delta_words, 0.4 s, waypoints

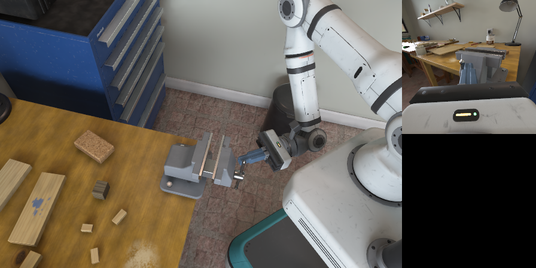R 152 717 430, -93 0 -36, -36 -2 93, 0. Camera 823, 4 81 58, 100 -5 0

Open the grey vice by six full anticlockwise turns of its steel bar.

R left 15 down 46 near 74 tipleft 1
